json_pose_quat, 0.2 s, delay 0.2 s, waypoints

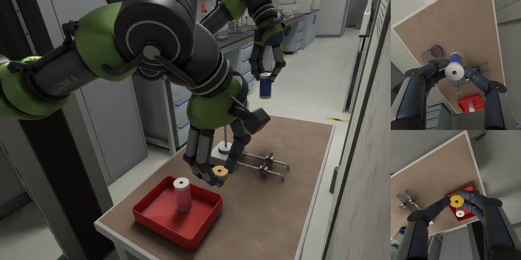R 609 83 177, 0 0 -100, -18 -98 0, 15, tips 0 -17 144, 12 14 146, -12 17 146. L 475 477 210, 0 1 -100, 94 -33 0, 24, tips 0 20 144, 12 -20 146, -12 -22 146. Camera 797 -148 410, -63 62 -47, 73 68 -9
{"right": {"position": [0.609, 0.083, 0.177], "rotation": [0.000, 0.996, -0.089, -0.001], "gripper": 0.015, "thumb": [0.000, -0.017, 0.144], "index": [0.012, 0.014, 0.146], "middle": [-0.012, 0.017, 0.146]}, "left": {"position": [0.475, 0.477, 0.210], "rotation": [0.003, -0.815, -0.579, -0.003], "gripper": 0.024, "thumb": [0.000, 0.020, 0.144], "index": [0.012, -0.020, 0.146], "middle": [-0.012, -0.022, 0.146]}}

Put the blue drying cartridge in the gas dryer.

{"right": {"rotation": [0.002, 0.996, -0.086, 0.001], "gripper": 0.001, "thumb": [0.000, -0.002, 0.138], "index": [0.012, 0.002, 0.141], "middle": [-0.012, 0.001, 0.139]}, "left": {"position": [0.449, 0.358, 0.210], "rotation": [0.002, -0.875, -0.485, 0.002], "gripper": 0.009, "thumb": [0.000, 0.004, 0.138], "index": [0.012, -0.006, 0.141], "middle": [-0.012, -0.007, 0.141]}}
